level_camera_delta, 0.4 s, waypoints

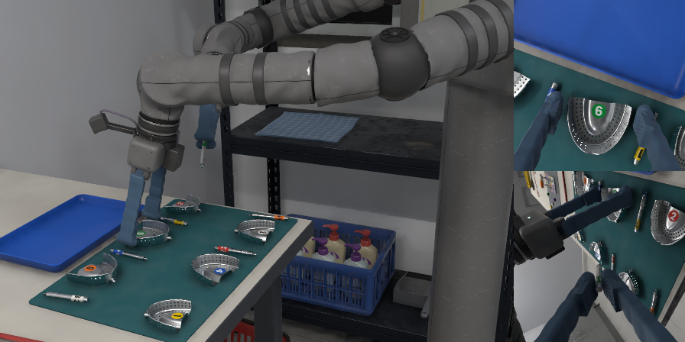R -101 347 1075, -6 50 -86, 3 86 50, 6. L -207 452 959, -26 96 7, 25 0 97, 83. Camera 1323, -1 36 93, 100 3 0

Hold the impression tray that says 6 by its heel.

R500500500500500500494 L500509500500500500460
